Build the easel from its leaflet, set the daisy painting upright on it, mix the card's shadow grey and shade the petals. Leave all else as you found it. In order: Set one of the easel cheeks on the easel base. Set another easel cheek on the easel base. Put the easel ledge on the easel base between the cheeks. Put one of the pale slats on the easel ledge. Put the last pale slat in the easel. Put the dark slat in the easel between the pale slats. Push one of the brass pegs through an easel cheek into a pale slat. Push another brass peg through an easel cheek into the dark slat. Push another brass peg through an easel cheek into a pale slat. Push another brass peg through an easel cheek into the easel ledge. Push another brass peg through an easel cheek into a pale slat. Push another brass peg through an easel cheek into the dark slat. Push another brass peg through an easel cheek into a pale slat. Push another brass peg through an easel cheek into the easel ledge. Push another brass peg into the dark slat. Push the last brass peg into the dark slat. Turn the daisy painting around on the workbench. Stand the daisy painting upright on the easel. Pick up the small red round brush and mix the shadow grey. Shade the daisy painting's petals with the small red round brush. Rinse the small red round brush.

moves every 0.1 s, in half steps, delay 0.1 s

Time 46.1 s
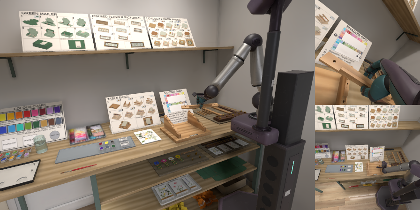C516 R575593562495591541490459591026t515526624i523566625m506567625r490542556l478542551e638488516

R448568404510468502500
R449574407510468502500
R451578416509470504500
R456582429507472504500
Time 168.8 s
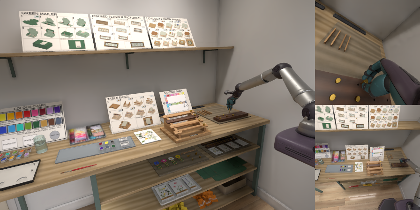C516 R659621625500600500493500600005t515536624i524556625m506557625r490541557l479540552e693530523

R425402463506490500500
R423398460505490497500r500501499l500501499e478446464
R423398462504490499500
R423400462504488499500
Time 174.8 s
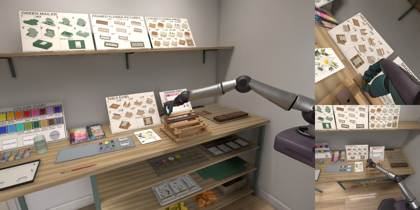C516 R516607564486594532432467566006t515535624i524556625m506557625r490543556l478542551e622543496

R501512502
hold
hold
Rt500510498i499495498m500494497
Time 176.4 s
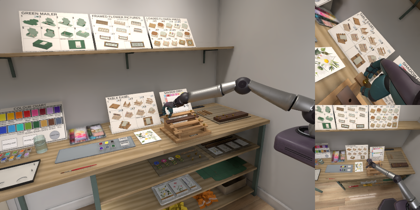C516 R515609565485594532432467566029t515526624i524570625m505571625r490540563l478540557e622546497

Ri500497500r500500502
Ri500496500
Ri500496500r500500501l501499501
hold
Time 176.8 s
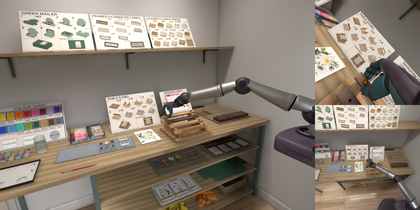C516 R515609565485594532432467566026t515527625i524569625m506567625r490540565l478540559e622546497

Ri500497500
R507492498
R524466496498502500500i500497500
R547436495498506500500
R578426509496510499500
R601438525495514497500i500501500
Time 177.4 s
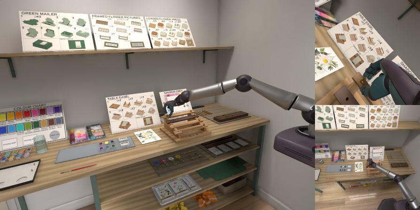C516 R518605565486594531433468567024t515527625i524566625m506567625r490540566l479539559e625540497

R616454539493516496500i500501500
R619462542491516496500
R621468543491516496500e572440516
R624474541490516498500e570448516
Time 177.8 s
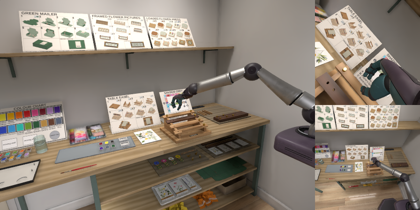C516 R536596570490595529438471573024t515527625i524566625m506567625r490540566l479539559e635525497

R623482543492518498500e569454513
R625488544492518498500e565460510
R625492544492518498500
R625496546490516498500
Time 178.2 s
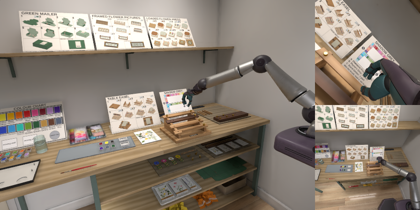C516 R557592577494597525446476580024t515527625i524566625m506567625r490540566l479539559e648516499

R625496546490516498500
R625498546490518498500
R625498544492518498500
R625498544492518498500
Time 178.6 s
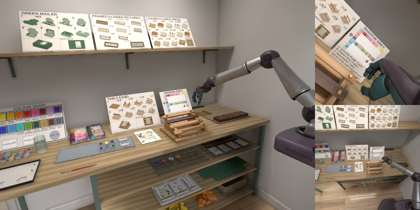C516 R578592585497598520454481587024t515527625i524566625m506567625r490540566l479539559e658511500

R625498544492516498500
R625498546490516500500e566492516
R625498546490518500500e567496519
R627498546490518500500
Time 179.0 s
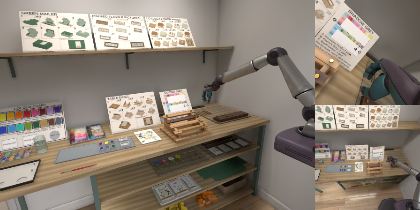C516 R600592593500599516463485592024t515527625i524566625m506567625r490540566l479539559e668508502

R625500544492518500500
R623504543492516500500
R623516543492516500500
R621528543492516500500
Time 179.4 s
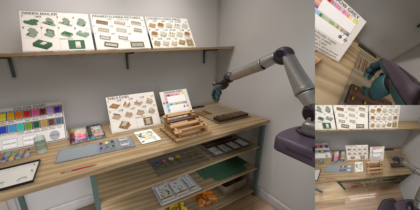C516 R621592601501599510473490596024t515527625i524566625m506567625r490540566l479539559e679507504

R615546541491516502500
R608558539493516502500e544532532
R602570536494514500500e540538537
R598576535494514500500
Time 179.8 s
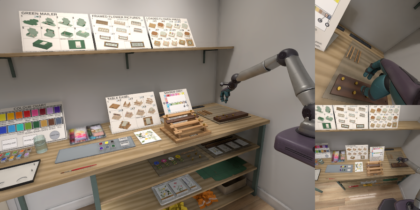C516 R641599608501600505482495598024t515527625i524566625m506567625r490540566l479539559e687511508

R597580532494514500500
R593582532496512501500
R570586524498510501500
R544588513
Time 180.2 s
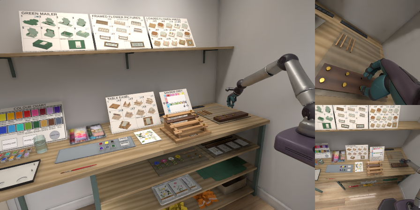C516 R657613614501600501490499600024t515527625i524566625m506567625r490540566l479539559e694518515

R517564504
hold
hold
hold
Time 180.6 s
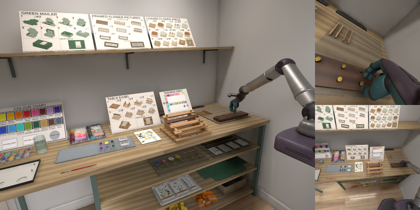C516 R663625616500600500493500600024t515527625i524566625m506567625r490540566l479539559e694524519

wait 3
R499498498
hold
hold
R500512500
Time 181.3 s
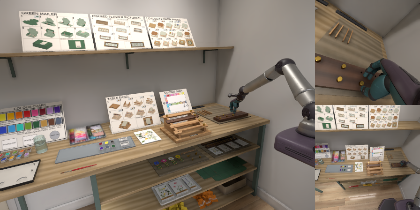C516 R663625616500600500493500600024t515527625i524566625m506567625r490540566l479539559e693524519

R500526500
R500536500
R500536500
R500524500500500500500
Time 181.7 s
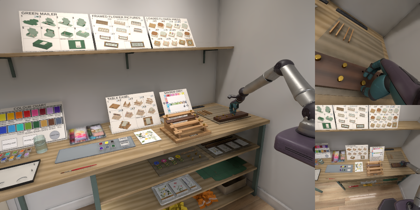C516 R663629616500600500493500600024t515527625i524566625m506567625r490540566l479539559e693526520

R500512498
hold
Rt500501500i500495500m500496500
hold
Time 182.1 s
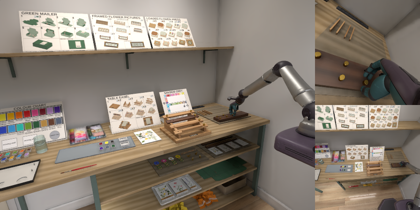C516 R663631616500600500493500600025t515527625i524566625m506567625r490540566l479539559e692527521

Rm500496500
Ri500494500m500495501
Ri500494500
Ri500494500m500495500
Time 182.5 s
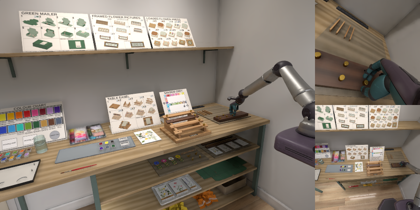C516 R663631616500600501493499600020t514526625i524561626m506561626r490540566l479539559e692527521

Ri500493499m500494499
Ri500493500m500494500
Rm500495500
Rt501505499i499499499m500499499
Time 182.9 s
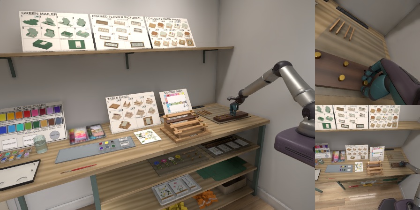C516 R663631616500600501493499600013t515527625i524553626m507555626r490540566l479539559e692527521

Rt501509498i499498498m499498498r500500499l500500499
Rt501513497i498497497m499496497r500500497l500500497
R501498496t501511497i499496498l501500497
R501480496i499495498m500494497r500500497
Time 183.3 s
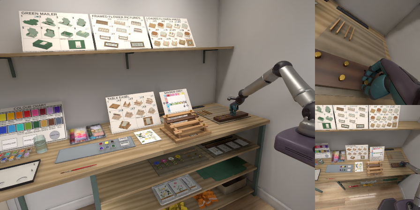C516 R663632616500600500493500600007t515532624i523553625m506554625r490540564l479539558e692527521

R500458498t500507498m500495498r500500497l501501498
R500440498t500505499i499496499m500496498l500500498e520478484
R500438498r500500497l500500498
R500456498r500500497l500500498
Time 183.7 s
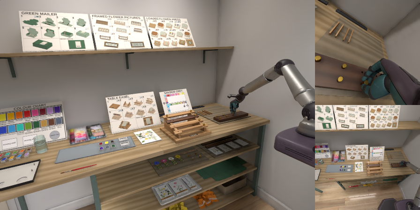C516 R663625616500600500493500600006t515532624i524552625m506554625r490540561l479540555e693525520

Rl500501498
hold
Rr500501498l500501498
hold
R497492495
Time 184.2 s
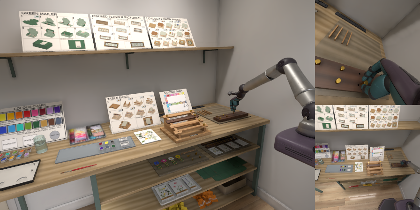C516 R663621616500600500493500600007t515532624i523552625m506554625r490540558l478541552e695523518

R471464484502498500500r500502499l500501500
R443432471504496501500
R421408460506494501500
R417402454504494499500
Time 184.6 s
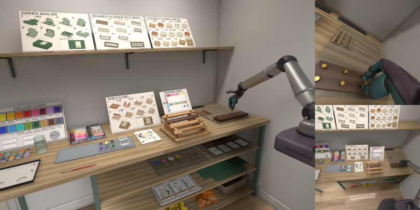C516 R657614614500600502491498600007t515532624i523552625m506554625r490542557l478542552e693519516

R413402453504494499500
R411404453504494499500
R403414449506494501500e467460457
R398428446506492501500
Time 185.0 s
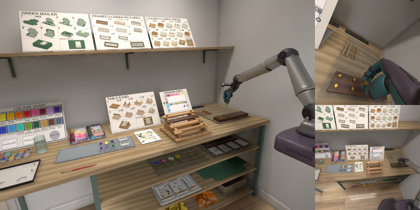C516 R642598606500600505488495599007t515532624i523552625m506554625r490542557l478542552e687510507

R388450443508492502500
R383468440508490502500
R379484439508490502500
R380492437508490502500
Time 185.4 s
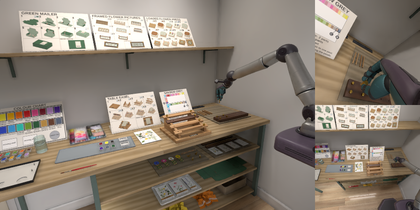C516 R622589597499600509483491598007t515532624i523552625m506554625r490542557l478542552e679504500

R378496436508492502500e439498479
R378498436508492502500
R380498437508492502500
R380498437508490502500
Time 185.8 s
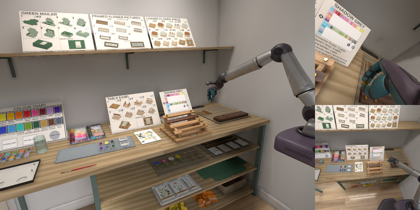C516 R601589586498599514478486597007t515532624i523552625m506554625r490542557l478542552e669503496

R380498437508490502500
R380498437508490502500
R380500437508490502500e437522486
R380500437507492504500e437526488
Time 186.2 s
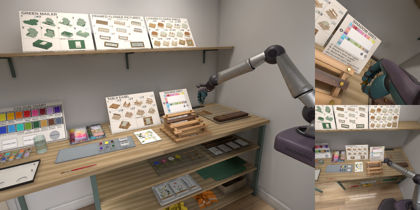C516 R579589576496598518472482594007t515532624i523552625m506554625r490542557l478542552e657505492

R380500437509492504500e435530488
R380502437509492504500
R380508437510490502500
R381516439508490502500t499507498m500497499
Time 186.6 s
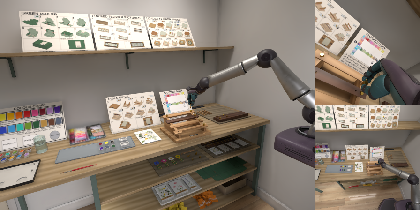C516 R558590565493597522468477592007t515532624i523552625m506554625r490542557l478542552e646509490

R383524440507490504500
R383530440507490504500
R386536438507492504500
R390540444507492504500
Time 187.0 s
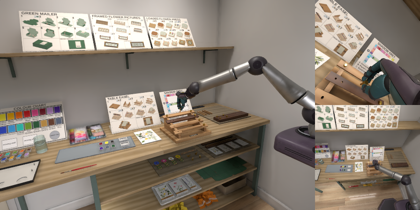C516 R537594555490596526463472589006t514532624i523552625m506555625r490542557l478542552e633518487

R415552462505494503500e436578492
R444558486
R473546500
R491522502501498502500t501506499m500496498
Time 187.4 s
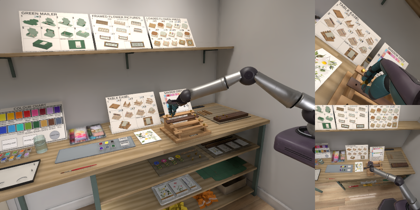C516 R523603550489595528461470587006t514532624i523552625m506555625r490542557l478542552e622531485

R500504500
Rr499501500
Ri499498499
hold
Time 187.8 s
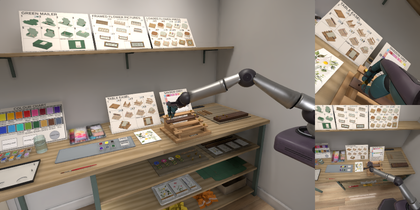C516 R522605550488595529460469586007t514532624i523552625m507555625r490543557l478542552e621533485

hold
R504496499
R506496500
hold
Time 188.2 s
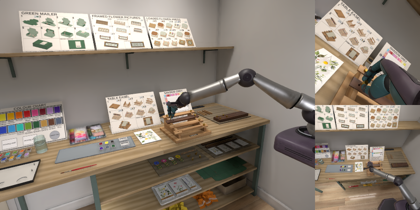C516 R522605550488595529460469586007t515532624i523553625m507555625r490543557l478542552e621533485

hold
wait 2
R502506500
R500514502
R499520506
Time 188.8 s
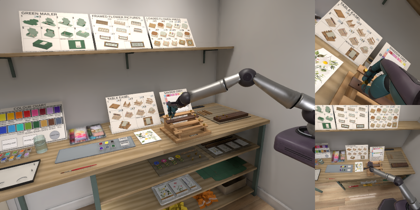C516 R522605550488595529460469586007t515532624i523553625m507555625r490543557l478542552e621533485

R499520506
hold
hold
hold
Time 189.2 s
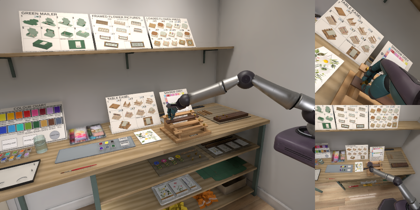C516 R521609551488595528460469586007t515532624i523553625m507555625r490543557l478542552e620536485

hold
R502500500
R501502502
R501506502
R501508502
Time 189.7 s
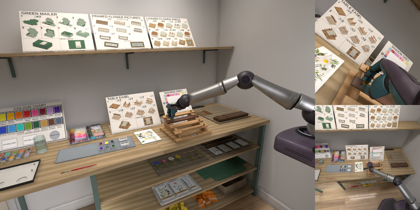C516 R521609552488595529460469586007t515532624i523553625m507555625r490543557l478542552e619536486

R501512504
R501516504
R500518506
R501516504
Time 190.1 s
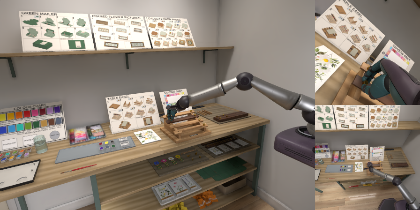C516 R521612552488595528460469586007t515532624i523553625m507555625r490543557l478542552e619538486

R501510502
R502504500
Rt501508498m499495498
Rt501509497r500500499l500500499
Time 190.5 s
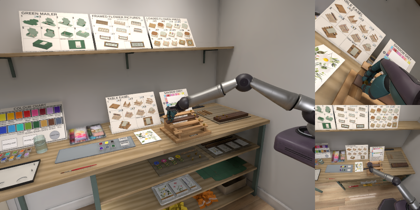C516 R521614553488595529460469586007t515532624i523552625m507554625r490543557l478542552e618540486

Rt502510497i500497499
Rt501508498m500496498
Rt500502500i500499500m500499500l500500501
Rt499498500i499501500m500501500r500500501
